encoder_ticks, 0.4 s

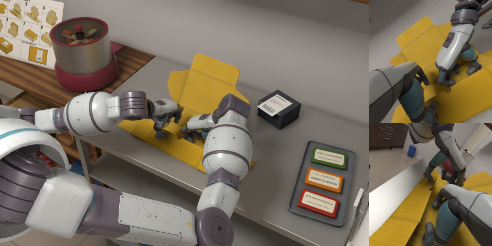R joints 65 33 -40 82 83 -82 -64, 731 -148 2, 1 3 -100, -4 100 3, 29, tips 24 24 133, 24 92 135, 9 54 93. L joints 61 19 -55 110 2 -91 60, 702 -37 48, 16 1 -99, -98 -6 -16, 35, tips 24 -19 139, 23 -95 140, 8 -54 93. Torso joints 473. Base. Camera -144 -808 1085, 58 48 -66, 63 -78 -2
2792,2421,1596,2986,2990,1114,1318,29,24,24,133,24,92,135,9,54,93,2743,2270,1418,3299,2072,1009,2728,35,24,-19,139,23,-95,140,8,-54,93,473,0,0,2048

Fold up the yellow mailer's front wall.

2784,2416,1592,2970,2988,1121,1300,36,24,19,136,23,98,139,9,54,93,2744,2276,1416,3300,2067,1025,2722,37,20,-18,148,21,-101,150,8,-54,92,472,0,0,2048
